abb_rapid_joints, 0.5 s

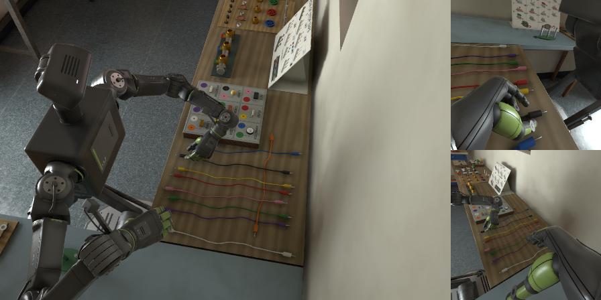R joints 72 74 -25 106 -52 97 -163, 323 -279 378, -31 39 -87, 77 64 1, 96, tips 15 -12 123, 21 106 124, 4 106 125, -13 107 122, -28 104 102. L joints 41 45 -49 89 113 -101 -37, 316 189 32, -71 1 -70, 1 100 1, 14, tips 15 -26 124, 15 -67 125, 6 -44 74, -10 -40 66, -21 -39 60. Torso joints 396. Base. Camera 578 -639 1247, -8 58 -81, 99 16 2
T_ROB_R: MoveAbsJ [72.2,74.4,-25.2,106.0,-51.9,97.1,-162.7], vmax, fine, tool0;
T_ROB_R: g_MoveTo 96.0;
T_ROB_R: Set_thumb [14.9,-12.1,123.1];
T_ROB_R: Set_index [21.1,105.7,124.2];
T_ROB_R: Set_middle [4.0,106.3,125.3];
T_ROB_R: Set_ring [-12.5,106.7,121.6];
T_ROB_R: Set_little [-28.1,104.4,102.2];
T_ROB_L: MoveAbsJ [41.3,44.6,-49.2,88.5,112.7,-100.8,-36.7], vmax, fine, tool0;
T_ROB_L: g_MoveTo 13.7;
T_ROB_L: Set_thumb [14.8,-26.4,124.3];
T_ROB_L: Set_index [15.4,-66.6,125.0];
T_ROB_L: Set_middle [6.3,-43.6,74.1];
T_ROB_L: Set_ring [-10.0,-40.4,66.2];
T_ROB_L: Set_little [-21.1,-39.0,59.9];
Set_torso [396.4];
Set_base [0.0,0.0,0.0];

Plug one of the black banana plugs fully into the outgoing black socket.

T_ROB_R: MoveAbsJ [72.7,74.1,-25.2,105.8,-52.0,97.4,-162.5], vmax, fine, tool0;
T_ROB_R: Set_thumb [14.9,-12.0,123.1];
T_ROB_L: MoveAbsJ [38.7,46.5,-50.5,91.3,112.3,-97.0,-37.5], vmax, fine, tool0;
T_ROB_L: Set_thumb [15.5,-26.3,124.3];
T_ROB_L: Set_index [15.2,-67.0,125.0];
T_ROB_L: Set_little [-21.6,-39.0,60.1];
Set_torso [394.7];
Set_base [0.0,0.1,0.0];
